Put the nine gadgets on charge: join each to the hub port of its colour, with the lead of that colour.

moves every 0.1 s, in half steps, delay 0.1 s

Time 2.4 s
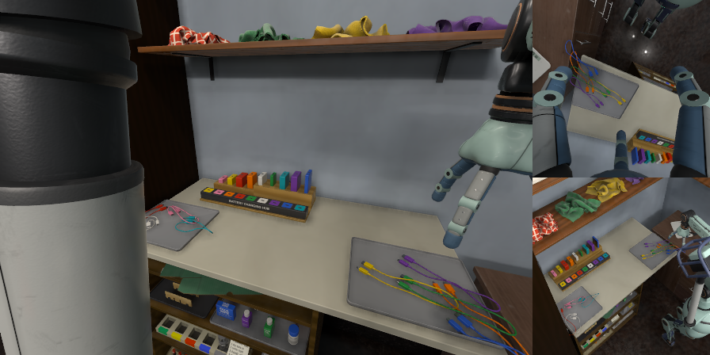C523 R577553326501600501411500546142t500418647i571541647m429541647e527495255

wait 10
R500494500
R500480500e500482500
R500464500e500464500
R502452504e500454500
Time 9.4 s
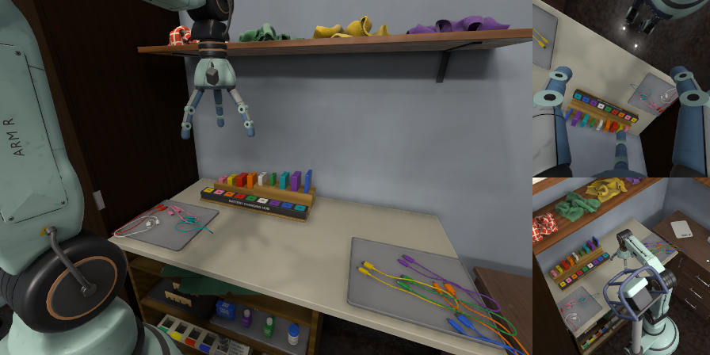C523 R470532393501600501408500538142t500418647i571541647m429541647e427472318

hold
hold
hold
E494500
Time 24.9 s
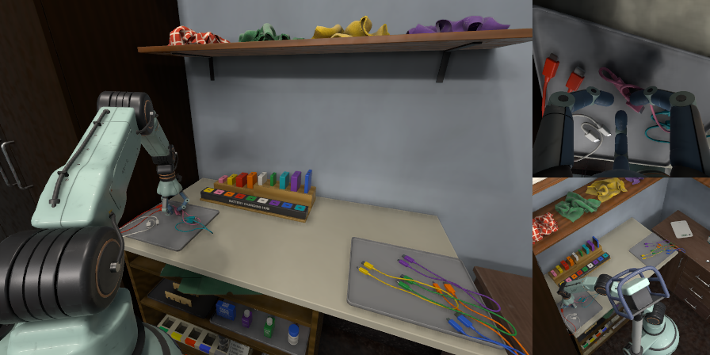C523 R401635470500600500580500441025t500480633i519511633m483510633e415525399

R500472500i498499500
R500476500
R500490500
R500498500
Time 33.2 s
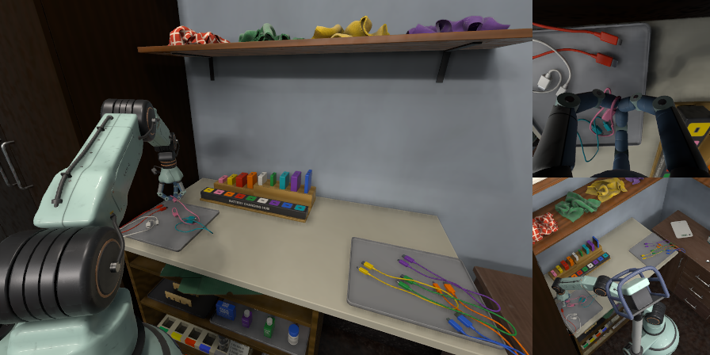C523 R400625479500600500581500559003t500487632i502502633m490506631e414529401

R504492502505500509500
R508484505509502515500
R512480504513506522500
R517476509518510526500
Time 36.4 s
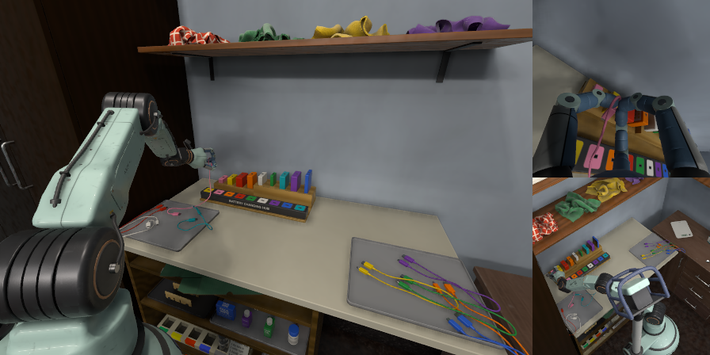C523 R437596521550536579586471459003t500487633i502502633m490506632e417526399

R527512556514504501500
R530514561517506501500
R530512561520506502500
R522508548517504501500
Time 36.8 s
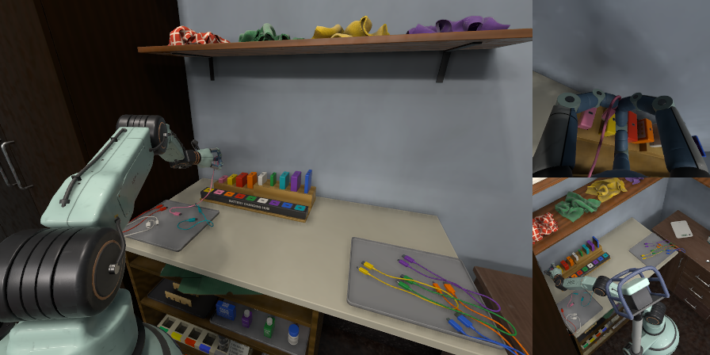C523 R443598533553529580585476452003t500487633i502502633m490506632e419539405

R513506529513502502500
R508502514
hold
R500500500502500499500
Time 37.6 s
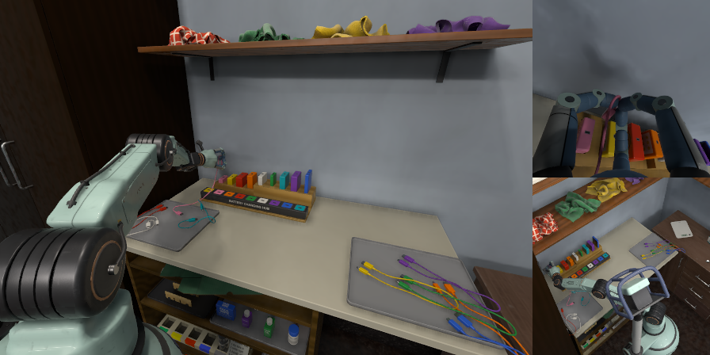C523 R446599538554523581584481449003t500487633i502502633m490506632e419552408

R500512500498494501500
R502520499498490501500
R499526498498486501500
R499530498497484502500
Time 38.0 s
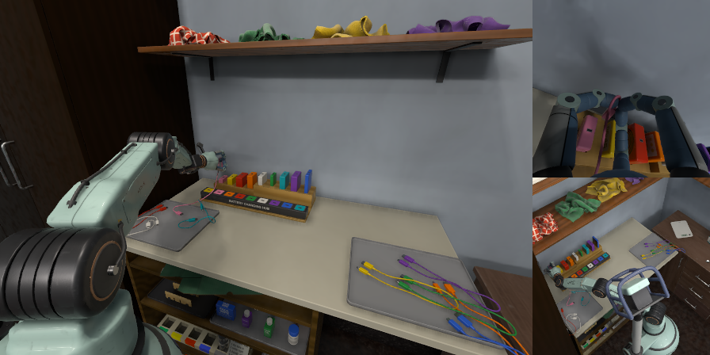C523 R446602538549523584587481455003t500487633i502502633m490506632e421551408

R499530498495484503500
R501524497495488503500
R501516497497494502500
R500506500498496501500
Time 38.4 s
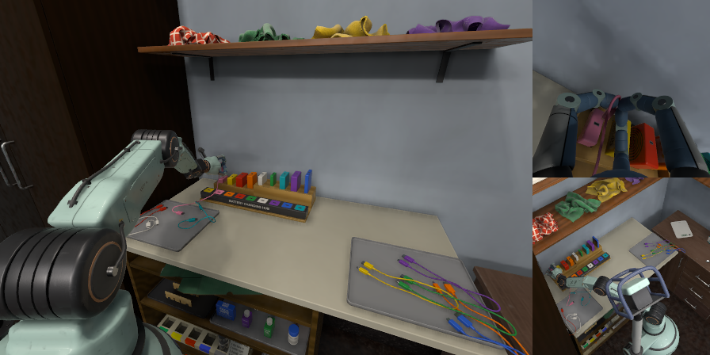C523 R445608538540527587591481464003t500487633i502502633m490506632e424549407

hold
R500500500
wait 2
R497502499
R496504498
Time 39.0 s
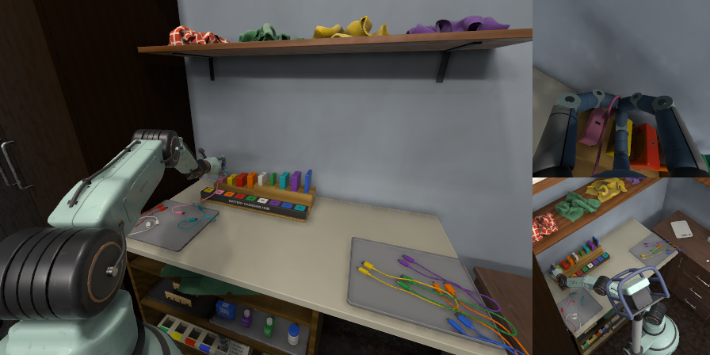C523 R445609538539527588592481465003t500487633i502502633m490506632e424549407

R493508497
R491508496
R495508499
R501508502
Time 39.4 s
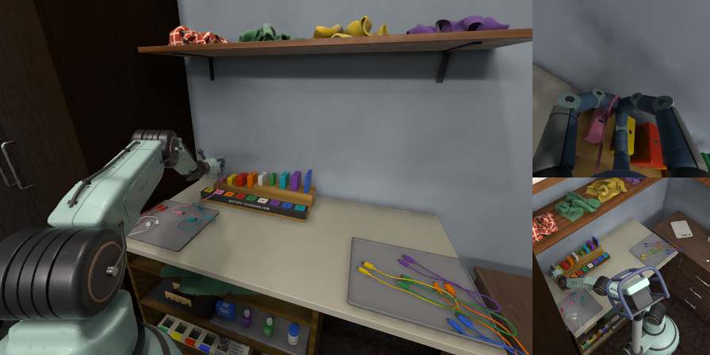C523 R444610537539528588592481465003t500487633i502502633m490506632e424550407

R505508501
R505508501
R504506502
R504506502
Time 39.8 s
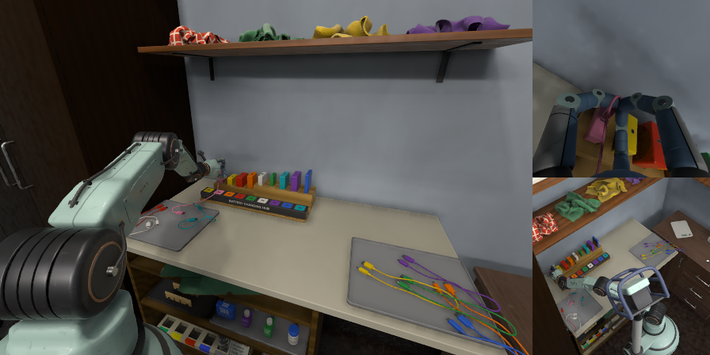C523 R444612538539528588592481465003t500487633i502502633m490506632e424551408

R504506502
R505506501
R505506501
R504506502
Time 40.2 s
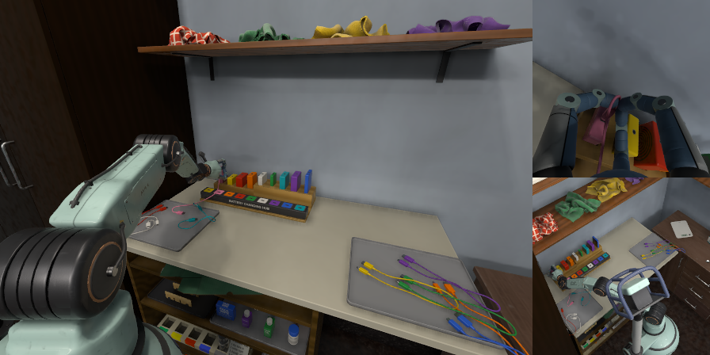C523 R445613538539527588592481465003t500487633i502502633m490506632e424553408

R504508502
R504508502
R500498500
hold
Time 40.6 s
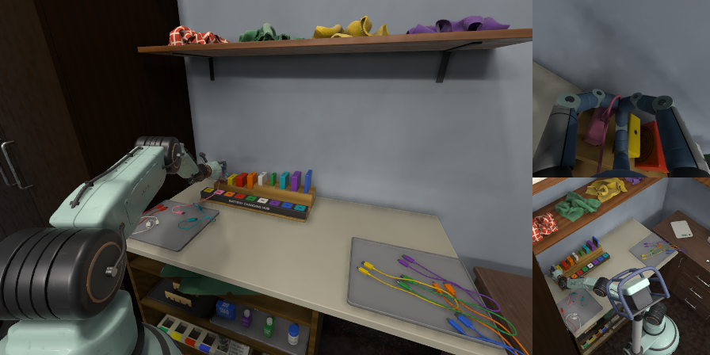C523 R446614539539528588592481465002t500487633i502502633m490506632e424554408

hold
hold
hold
hold
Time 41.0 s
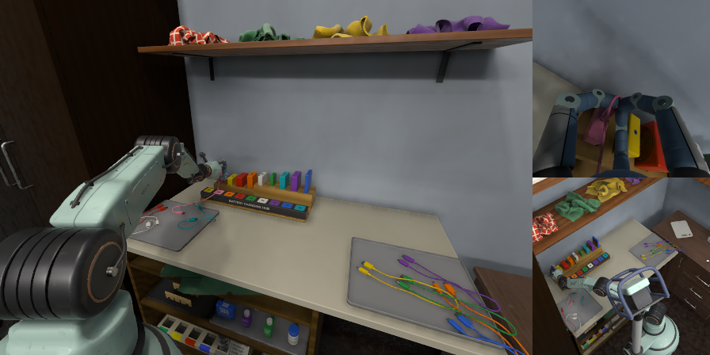C523 R446614538539528588592481465002t500487633i502502633m490506632e424554408

R500504500
R502508499
R500510493497500502500
R500512488494500506500
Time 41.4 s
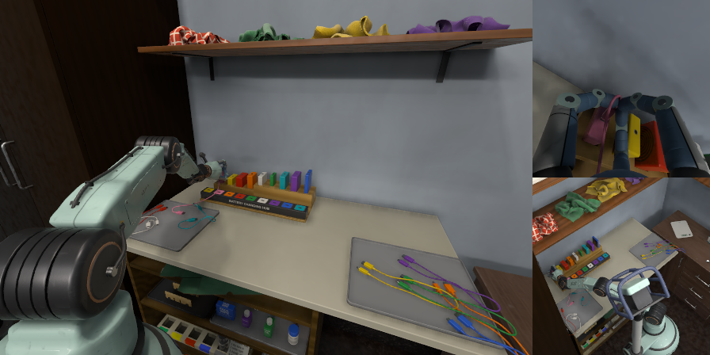C523 R446614538539528588592481465002t500487633i502502633m491506632e424554408

R497512488490498511500
R497514488484494517500
R500514488482492520500
R500514493485492521500t500505497i493496495m504497497
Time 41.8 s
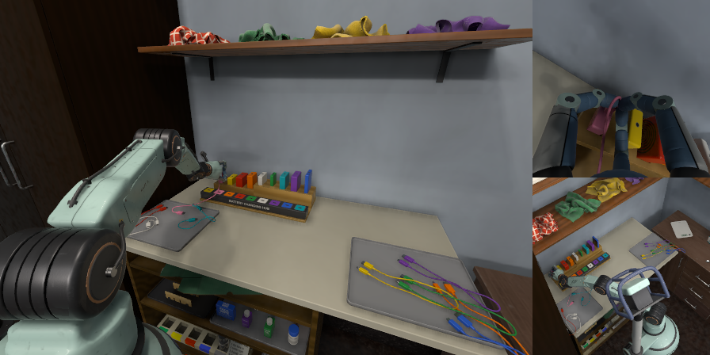C523 R445615536534538586594487469003t500487633i503502633m491506632e426549407

R500514496486492520500t500506496i493495494
R501516497486492520500i492495494m505497497
R500514500492494514500t500507495i491494493m505496496
Rt500508495i490494492m506496496
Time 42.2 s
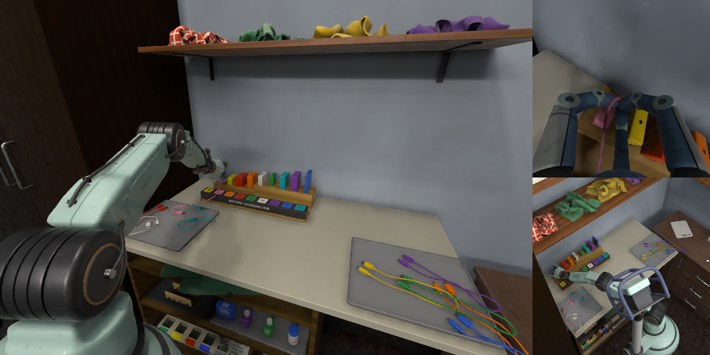C523 R445616535523549584597499474002t500487633i503502633m492505631e429544406

Ri489494492m506496495
R497514499
R497516499t500509494i488493490m508495494
R497520499t500510494i487493490
R497524499t500510493i487492489m509494493
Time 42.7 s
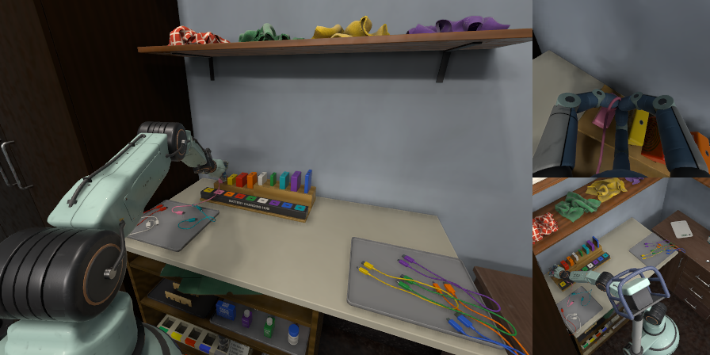C523 R445616535522549584597500475002t500487633i503502633m492505631e430544406

R497528499t500511493i486492488m509494492
R499534498i485491488m510493492
R499502503500500500500t500512492i484491487m510493491
R498502501497500499500
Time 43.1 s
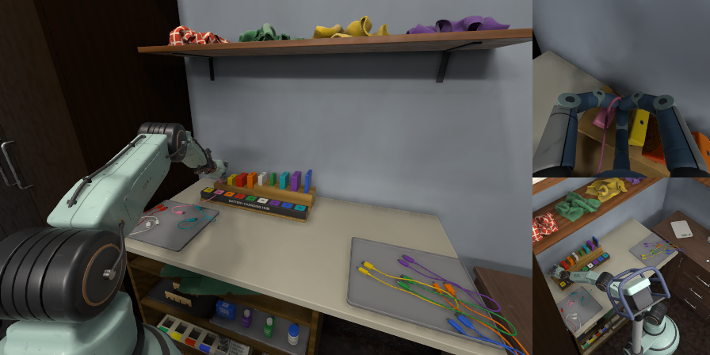C523 R445616535522549585597500475002t500487633i505502633m493505631e430545406

Rt500513491i482490485m511493490
Rt500513490i482490484m512492489
Rt500514490i481490484
Ri480489483m513492488
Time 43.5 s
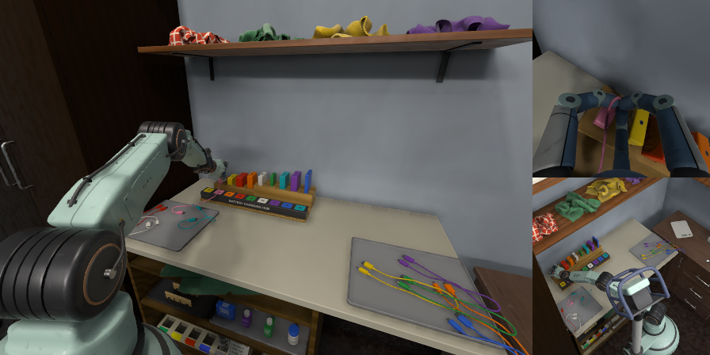C523 R445616535522549584597500475001t500487633i504502633m493505631e430544406

Rt500515489i480489482
R499504498497498499500t500511492i486493487m509494491
Rt500503496i499500495m500499497
Rt500496499i509506499m493503501
Rt500494500i512507500m492504502
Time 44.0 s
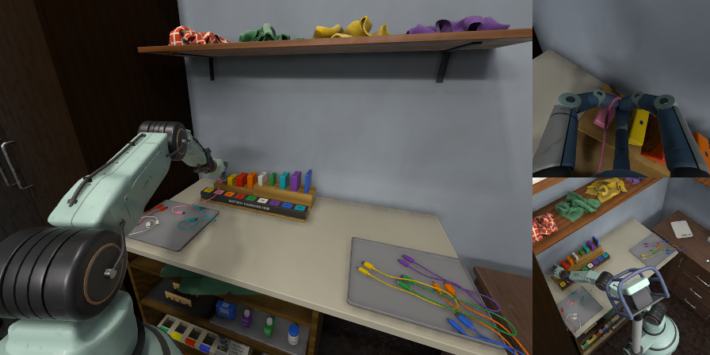C523 R445616535522550584597499476002t500488632i505503632m492505630e430544406

Ri512507502
Rt500497500i506503501m495502502
Rm498501501
Rt500501500i499500500m499500500
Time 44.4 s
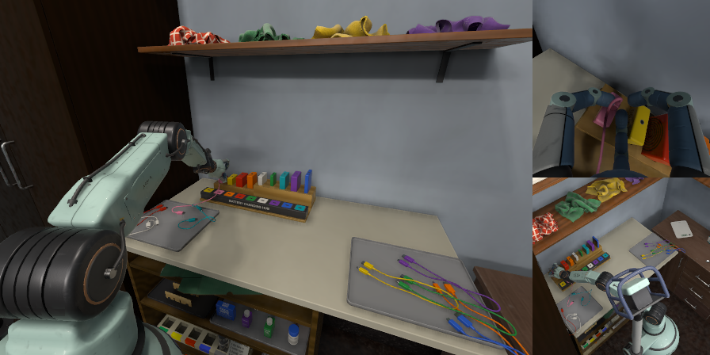C523 R445616535522550584597499476020t500482633i516509633m485509633e430544406

R498498497t500501500
R498494492
R496488486
R495484480
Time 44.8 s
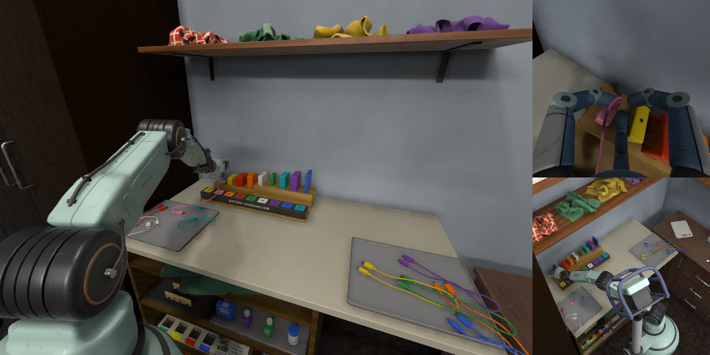C523 R445615534522550584597499476019t500483633i515509633m485509632e430542406

R493480474
R491476470
R492478475
R495484480
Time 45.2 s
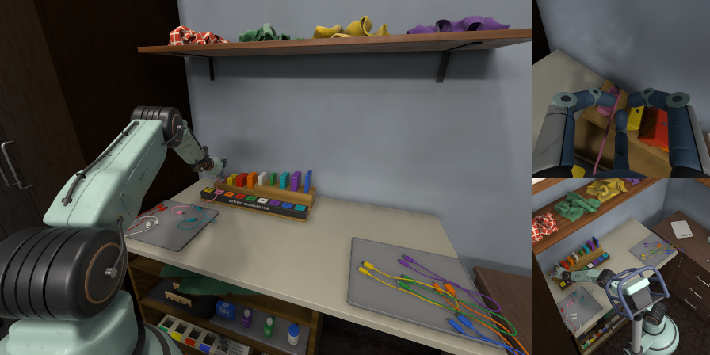C523 R443611528521550584597499476020t500482633i515509633m485509632e430534403

R498494489
hold
hold
hold
R498494492t500498500i502501500m498501500
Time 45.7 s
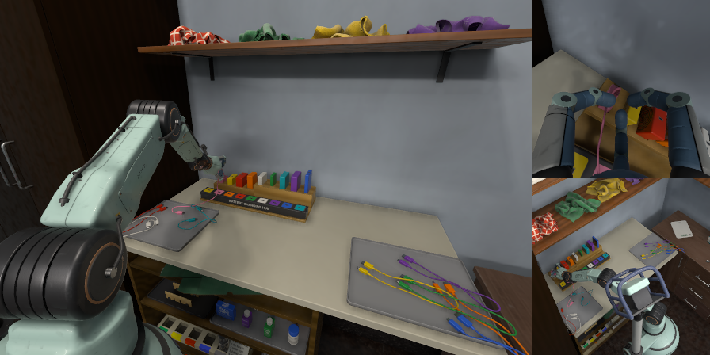C523 R443609527521550584597499476019t500483633i515509633m485509632e429530402

R493488485498500501500
R489482478495496499500t500498500
R486480469491490496500i501500500
R481480460486482497500
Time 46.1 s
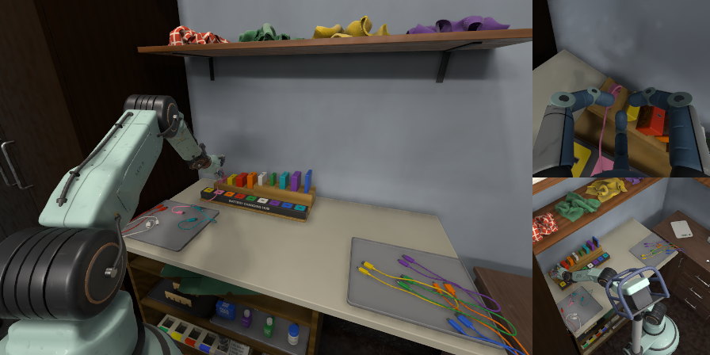C523 R441607524521552583597498477023t500481633i517510633m483510632e429526400

R475484452481472495500
R472488447476462491500
R468494442472454489500
R463502443472446489500
